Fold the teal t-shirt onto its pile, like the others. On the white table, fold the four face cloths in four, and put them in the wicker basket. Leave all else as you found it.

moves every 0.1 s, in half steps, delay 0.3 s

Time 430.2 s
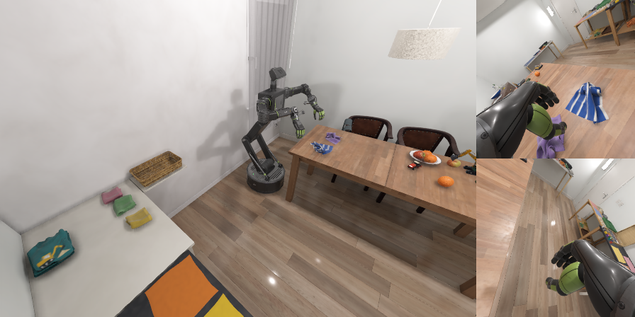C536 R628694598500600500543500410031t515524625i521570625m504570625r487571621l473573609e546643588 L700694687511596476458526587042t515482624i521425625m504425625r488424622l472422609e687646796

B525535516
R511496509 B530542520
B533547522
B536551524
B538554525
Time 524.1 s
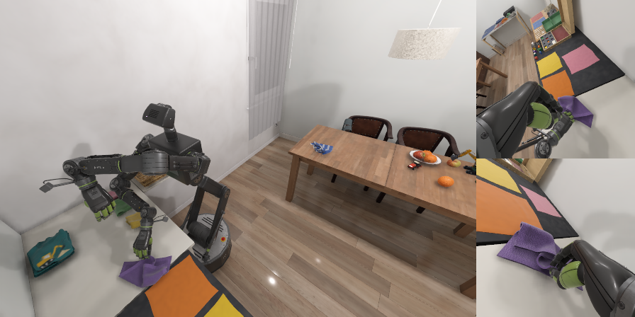C536 R371743370499597475496475403000t517545621i521560625m504558624r488555622l472557610e311689450 L355651361478598498419483556000t515459624i521449626m504450625r487449622l472447609e421599381

R484466516496506495500
R489476512498504496500
R496486507499502497500
hold
hold
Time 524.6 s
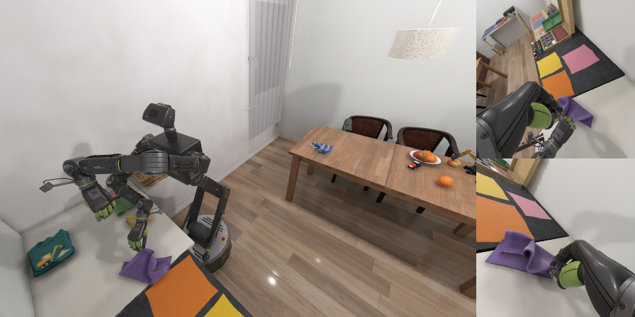C536 R366732374502596471488471405000t517545621i521560625m504558624r488555622l472557610e304687455 L355651361478598498419483556000t515459624i521449626m504450625r487449622l472447609e421599381

hold
hold
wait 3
R494490503498502499500 L508500498498502503500e512496500
R485482505 L517502494496504507500e529490498
R477474508497504498500 L527504490496508511500t500498499i499501499m500498500r500498500l500498500e547492490
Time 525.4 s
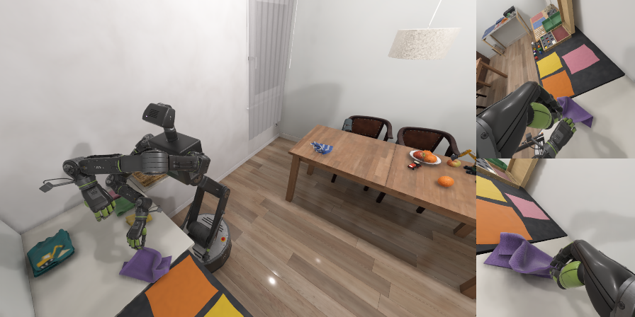C536 R366731375503595470487471405000t517545621i521560625m504558624r488555622l472557610e303687455 L355651361478598498419483556000t515459624i521449626m504450625r487449622l472447609e421599381

R473466510497506498500 L534506485494510515500t500502500i500496500m500494500r500495500l500495500
R469464510496506495500 L536510482491512516500t500506500i500492500m500491500r500492500l500493500
R470464508496506495500 L536510482491512516500l500494500
R469464510498506496500e475480515 L535508483491512516500t500506501i500493500m500494501r500494500l500494500
R469464510498504496500e475478515 L535508483493510517500t500506500i500495500m500495500r500495500l500494500
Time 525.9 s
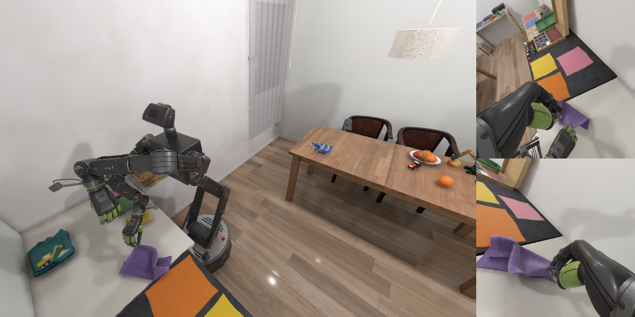C536 R360725376504595468483469406000t516545621i521560625m504558624r488555622l472557610e300685458 L361653358469595495424478562000t515460624i521447625m504447625r487446621l472444609e430597380

R467462509495504497500e476480518 L535510483493510517500i500496500m500496500r500496500
R469464510495506497500 L535510483491512516500t500505500i500496500m500496500r500496500l500496500
R469464510498506496500 L534508485491512516500t500503500
R469464510498506496500 L533510487491510516500t500503500i500497500m500497500r500497500l501497500
R468464511496506495500 L520522493491510516500
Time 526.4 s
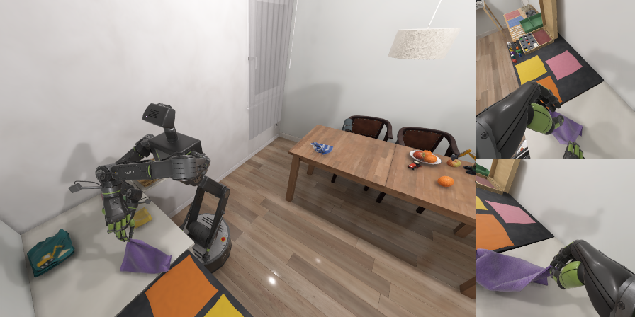C536 R352716378505593464477466409000t516545621i521560625m504558624r488555622l472557610e293680463 L369656352454589492435473571016t515469624i521438625m504438625r487437621l472435609e449601376

R468464511495506497500 L505532503491512516500t500503500i500497500m500497500r500497500l500497500e534524494
R466466510497504498500 L498536508494512515500
R463466511497504498500 L495536509494510515500t500503500i500497500m500497500r500497500l500497500
R463468511497504498500 L495538509491510516500
R465468512498506496500e480478526 L495538509491512516500t500503500i500498500m500498500r500498500l500498500
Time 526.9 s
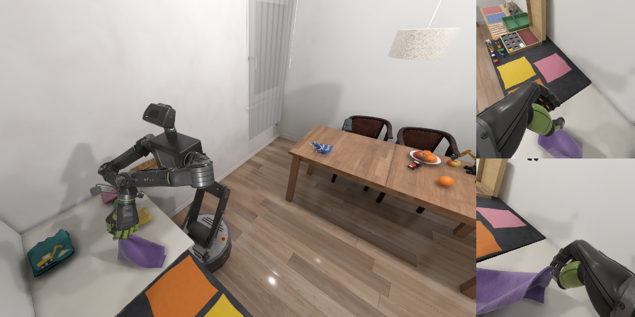C536 R343706380506592461471464411000t516545621i521560625m504558624r488555622l472557610e287676469 L374661350441580491448470580024t515473624i521434625m504434625r487433621l473431609e464608374

R466468510496506495500e480476526 L497538510493512517500
R466468510495504497500 L497538510493510517500t501503500i500498500m500497500r500498500l500497500e522554485
R463468511497504498500 L497538510491510516500m500498500r500498500e521564484
R463468511497504498500 L496538507491510516500t500502500i500497500m500497500r500497500l500497500e521566487
R466468510497504498500 L496538507491512516500e523564492
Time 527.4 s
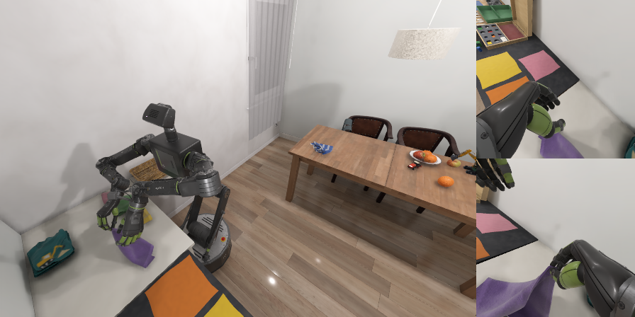C536 R334698382508590458466463414000t516545621i521560625m504558624r488555622l472557610e282671476 L372672351429570492461470587030t514476624i521431625m504431625r487430622l472428609e470616371

R465468512497506498500 L496536507491512516500t500503500i500497500m500497500r500497500l500498500e525562496
R463468511497506498500 L497538510493512517500m500498500e523562500
R463468511498504496500 L497538510493510517500t500503500i500498500m500498500r500498500l500498500e522560501
R465468512498504496500 L495536509491510516500e517558503
R463468511497506498500 L493536508491510516500
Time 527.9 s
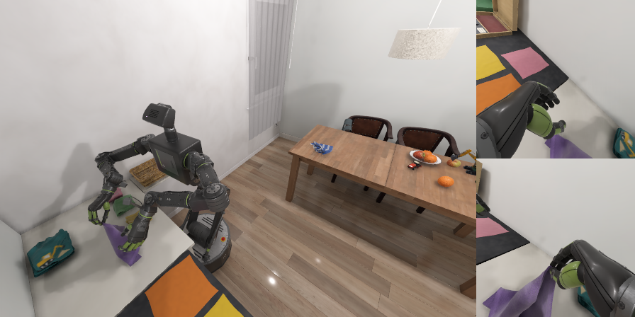C536 R324690385507589455462461416000t516545621i521560625m504558624r488555622l472557610e278666484 L370682353419559495474472593037t515479624i521427625m504427625r487426622l472424609e476633369

R466466510495506497500 L486528513491512516500
R467466509495504497500 L477522516491512516500e497550501
R467464509495504497500 L473520519491512516500e495558501
R469462510495506497500 L473522519493510517500e494560503
R471462511495506497500 L473520519492510518500e493558505
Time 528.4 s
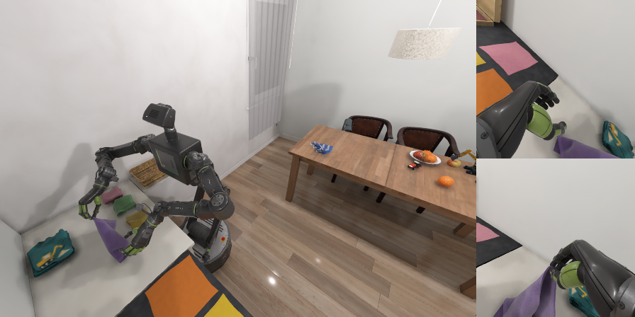C536 R315682387508587452457459420000t516546621i521560625m504558624r488555622l472557610e276661491 L367691355411546500488477597041t515481624i521425625m504425625r487425622l472423609e480647369

R472462509495506497500 L475520520490512517500e493556508
R472462509495506497500 L475518520491512516500e493560512
R472462509495506497500 L473520519493512517500e494568518
R475460507497506498500 L473520519493512517500e494570522
R481458505497504498500 L474520517491510516500e491572527
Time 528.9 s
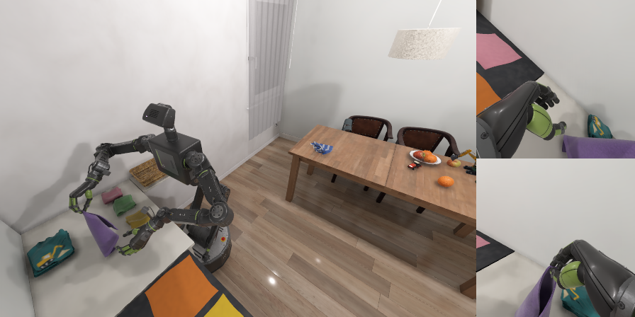C536 R306672388508585447452457424000t516546621i521560625m504558624r488555622l472557610e275657498 L359697360406532507502484599041t515481624i521425625m504425625r487425622l472423609e478662370

R486454504 L473520519491510516500e491574532
R491452504 L473520519491512516500e490576538
R493450505 L473520519493512517500e487578543
R495452504 L476520518493510517500e484576548
R495462504 L479516516493508512500e486564545
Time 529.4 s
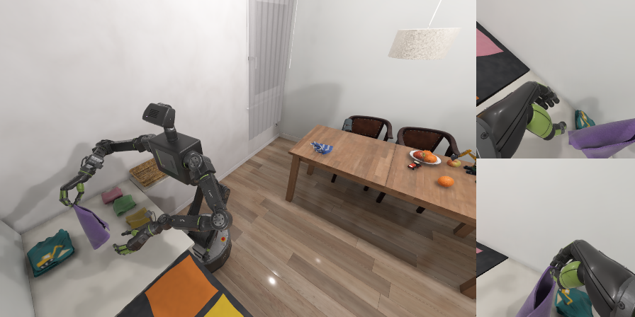C536 R300662389508583445448456427000t516546621i521560625m504558624r488555622l472557610e274652501 L351702365403519515514492599041t515481624i521425625m504425625r487425622l472423609e476681377

R496470502 L485510510495506509500
L494504506
R502494501
L502498501499500502500
hold
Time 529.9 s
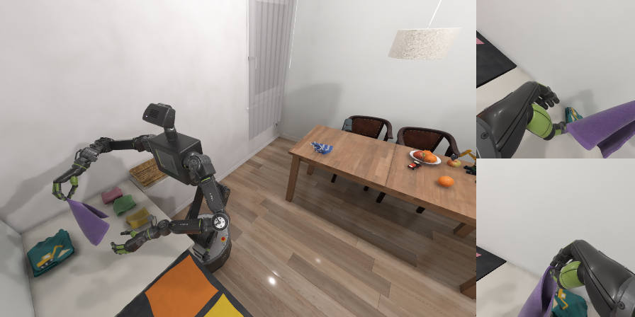C536 R299652390507583445448456427000t516546621i521560625m504558624r488555622l472557610e274648500 L346706369403509522522500597041t515481624i521425625m504425625r487425622l472423609e473698388

hold
hold
hold
L501496503
hold
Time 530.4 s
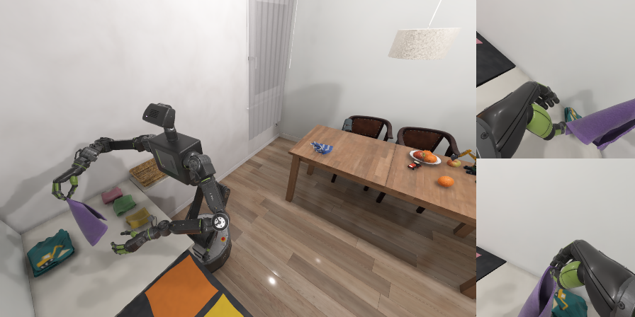C536 R299652390507583445448456427000t516546621i521560625m504558624r488555622l472557610e274648500 L346706369403509522522500597041t515481624i521425625m504425625r487425622l472423609e473700389

hold
hold
R503496502
hold
hold
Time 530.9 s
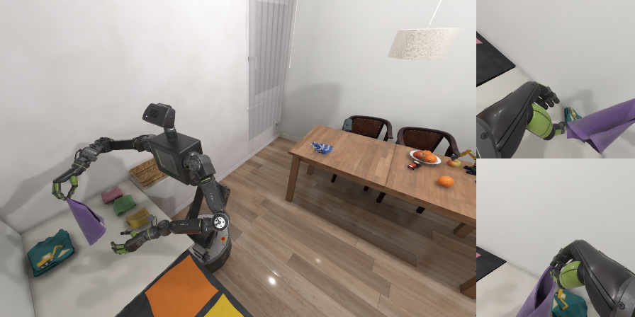C536 R299652390507583445448456427000t516546621i521560625m504558624r488555622l472557610e274648500 L345706369403509522523500597041t515481624i521425625m504425625r487425622l472423609e473700389

hold
R502498501
hold
hold
hold
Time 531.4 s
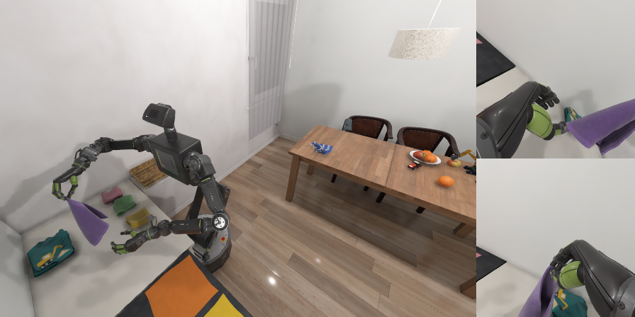C536 R299652390507583445448456427000t516546621i521560625m504558624r488555622l472557610e274648500 L345706369403509522522500597041t515481624i521425625m504425625r487425622l472423609e473700389

hold
hold
hold
hold
hold
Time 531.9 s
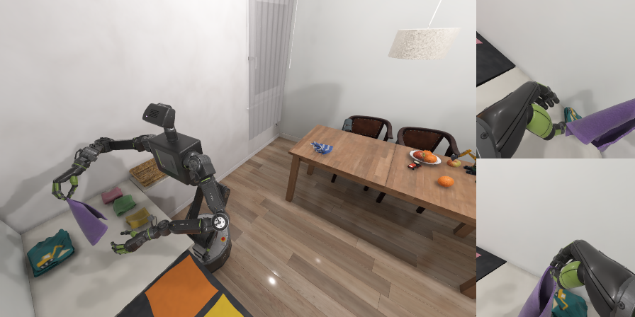C536 R299652390507583445448456427000t516546621i521560625m504558624r488555622l472557610e274648500 L345706369403509522522500597041t515481624i521425625m504425625r487425622l472423609e473700389

hold
hold
hold
hold
hold
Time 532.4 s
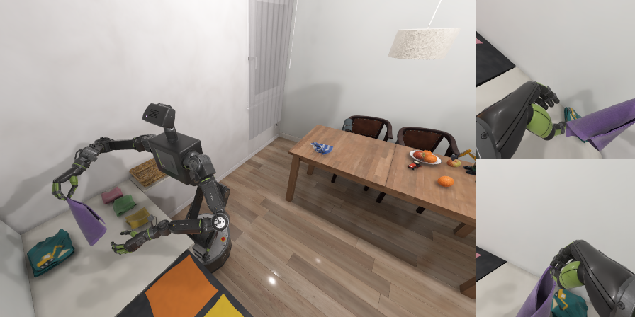C536 R299652390507583445448456427000t516546621i521560625m504558624r488555622l472557610e274648500 L345706369403509522522500597041t515481624i521425625m504425625r487425622l472423609e473700389

hold
hold
hold
hold
hold
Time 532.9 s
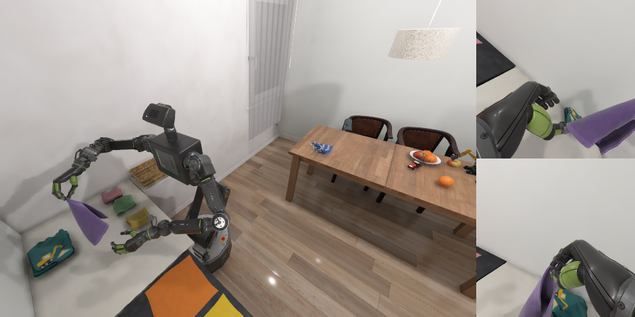C536 R299652390507583445448456427000t516546621i521560625m504558624r488555622l472557610e274648500 L345706369403509522522500597041t515481624i521425625m504425625r487425622l472423609e473700389

hold
hold
hold
hold
hold
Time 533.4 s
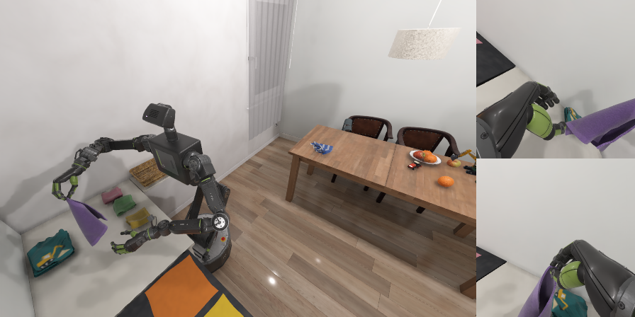C536 R299652390507583445448456427000t516546621i521560625m504558624r488555622l472557610e274648500 L345706369403509522522500597041t515481624i521425625m504425625r487425622l472423609e473700389

hold
hold
hold
hold
hold
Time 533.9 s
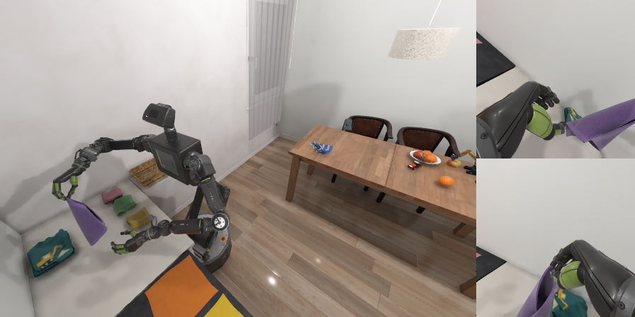C536 R299652390507583445448456427000t516546621i521560625m504558624r488555622l472557610e274648500 L345706369403509522522500597041t515481624i521425625m504425625r487425622l472423609e473700389

hold
hold
hold
hold
hold
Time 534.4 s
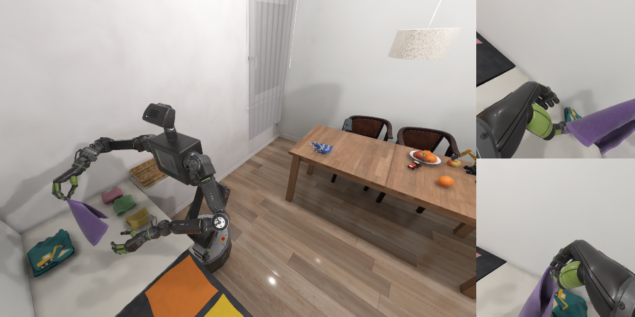C536 R299652390507583445448456427000t516546621i521560625m504558624r488555622l472557610e274648500 L345706369403509522522500597041t515481624i521425625m504425625r487425622l472423609e473700389

hold
hold
hold
hold
hold
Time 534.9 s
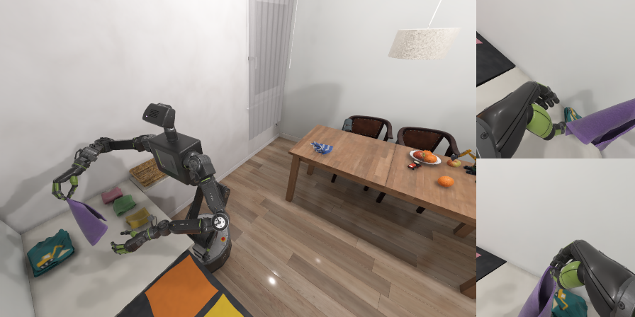C536 R299652390507583445448456427000t516546621i521560625m504558624r488555622l472557610e274648500 L345706369403509522522500597041t515481624i521425625m504425625r487425622l472423609e473700389

hold
hold
hold
hold
hold
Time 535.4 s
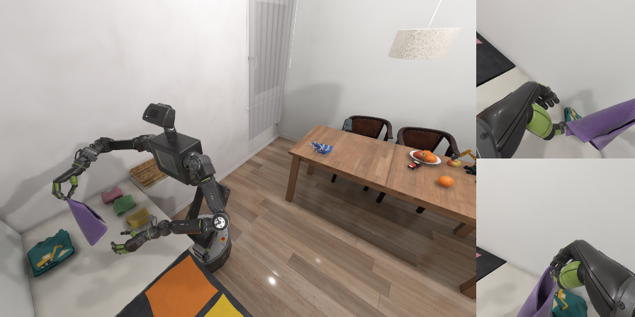C536 R299652390507583445448456427000t516546621i521560625m504558624r488555622l472557610e274648500 L345706369403509522522500597041t515481624i521425625m504425625r487425622l472423609e473700389

hold
hold
hold
hold
hold
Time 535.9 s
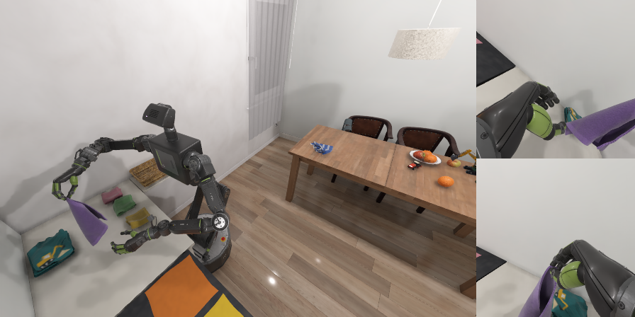C536 R299652390507583445448456427000t516546621i521560625m504558624r488555622l472557610e274648500 L345706369403509522522500597041t515481624i521425625m504425625r487425622l472423609e473700389

hold
hold
hold
hold
hold
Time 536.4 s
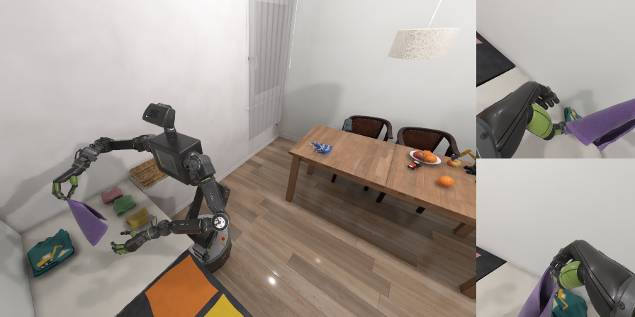C536 R299652390507583445448456427000t516546621i521560625m504558624r488555622l472557610e274648500 L345706369403509522522500597041t515481624i521425625m504425625r487425622l472423609e473700389

hold
hold
hold
hold
hold
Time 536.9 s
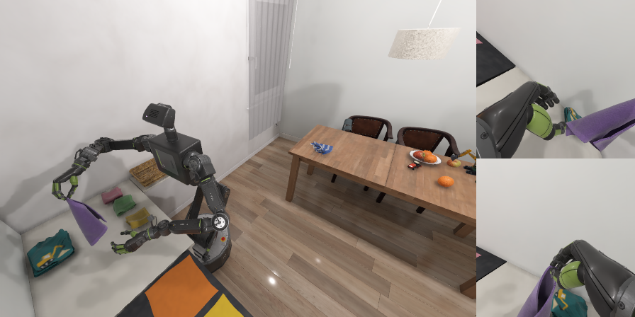C536 R299652390507583445448456427000t516546621i521560625m504558624r488555622l472557610e274648500 L345706369403509522522500597041t515481624i521425625m504425625r487425622l472423609e473700389

hold
hold
hold
hold
hold
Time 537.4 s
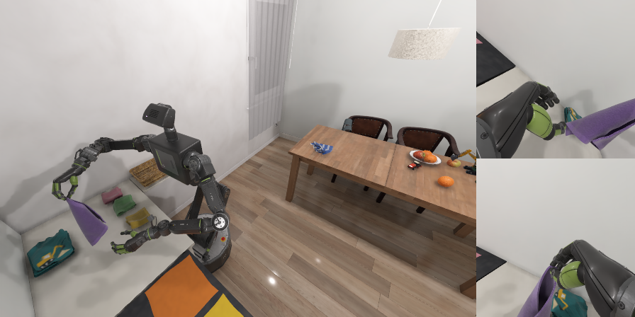C536 R299652390507583445448456427000t516546621i521560625m504558624r488555622l472557610e274648500 L345706369403509522522500597041t515481624i521425625m504425625r487425622l472423609e473700389

hold
hold
hold
hold
hold
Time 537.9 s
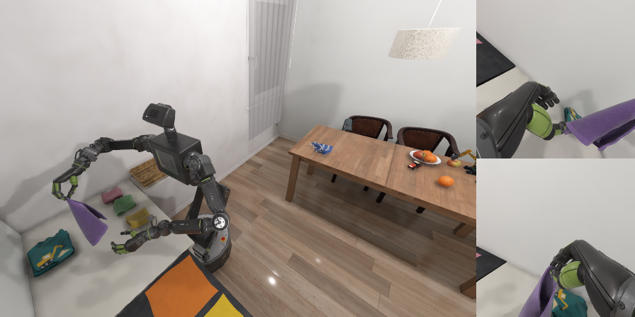C536 R299652390507583445448456427000t516546621i521560625m504558624r488555622l472557610e274648500 L345706369403509522522500597041t515481624i521425625m504425625r487425622l472423609e473700389

hold
hold
hold
hold
hold
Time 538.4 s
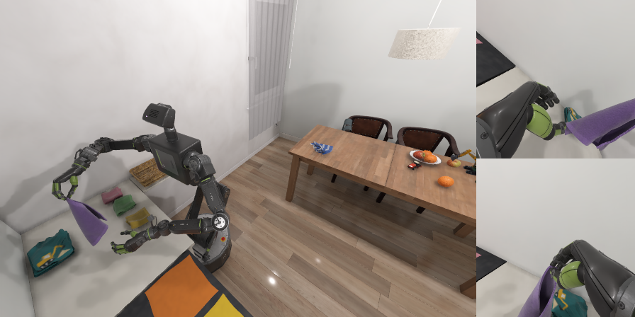C536 R299652390507583445448456427000t516546621i521560625m504558624r488555622l472557610e274648500 L345706369403509522522500597041t515481624i521425625m504425625r487425622l472423609e473700389

hold
hold
hold
hold
hold
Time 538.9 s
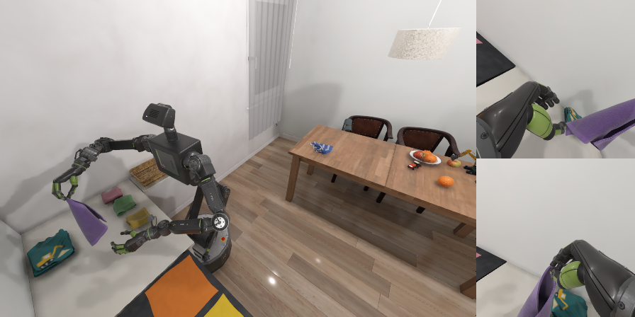C536 R299652390507583445448456427000t516546621i521560625m504558624r488555622l472557610e274648500 L345706369403509522522500597041t515481624i521425625m504425625r487425622l472423609e473700389

hold
hold
hold
hold
hold
hold
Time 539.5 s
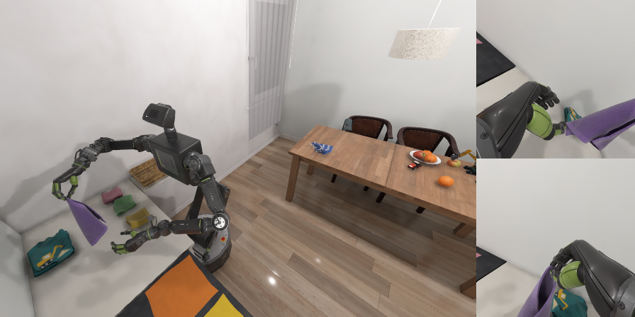C536 R299652390507583445448456427000t516546621i521560625m504558624r488555622l472557610e274648500 L345706369403509522522500597041t515481624i521425625m504425625r487425622l472423609e473700389

hold
hold
hold
hold
hold
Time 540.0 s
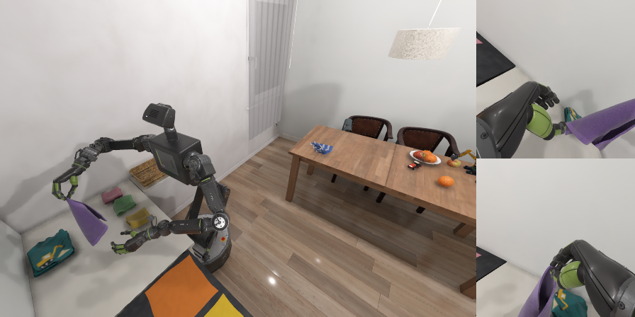C536 R299652390507583445448456427000t516546621i521560625m504558624r488555622l472557610e274648500 L345706369403509522522500597041t515481624i521425625m504425625r487425622l472423609e473700389

hold
hold
hold
hold
hold
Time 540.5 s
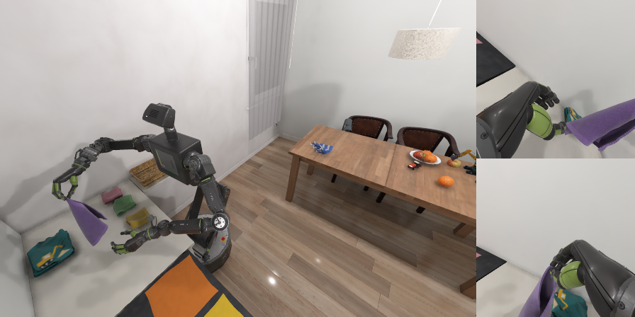C536 R299652390507583445448456427000t516546621i521560625m504558624r488555622l472557610e274648500 L345706369403509522522500597041t515481624i521425625m504425625r487425622l472423609e473700389

hold
hold
hold
hold
hold
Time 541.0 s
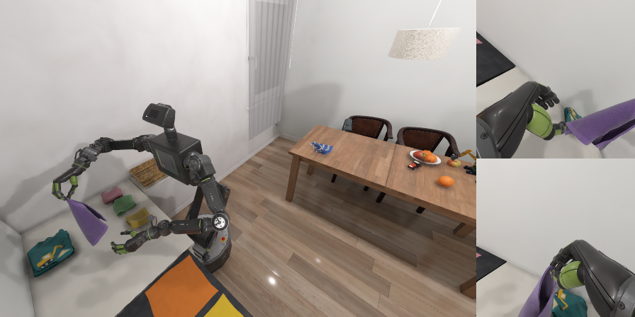C536 R299652390507583445448456427000t516546621i521560625m504558624r488555622l472557610e274648500 L345706369403509522522500597041t515481624i521425625m504425625r487425622l472423609e473700389

hold
hold
hold
hold
hold
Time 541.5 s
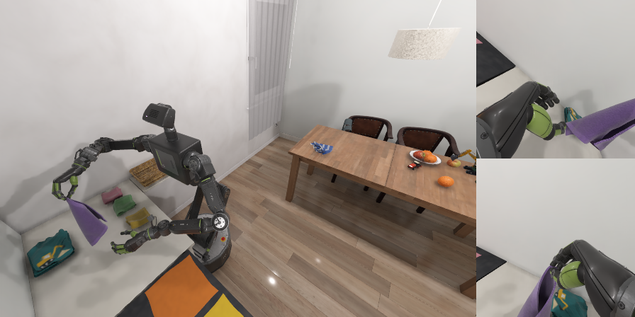C536 R299652390507583445448456427000t516546621i521560625m504558624r488555622l472557610e274648500 L345706369403509522522500597041t515481624i521425625m504425625r487425622l472423609e473700389

hold
hold
hold
hold
hold
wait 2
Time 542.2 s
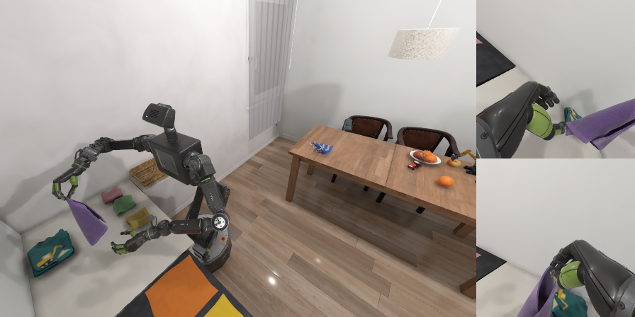C536 R299652390507583445448456427000t516546621i521560625m504558624r488555622l472557610e274648500 L345706369403509522522500597041t515481624i521425625m504425625r487425622l472423609e473700389

hold
hold
hold
hold
hold
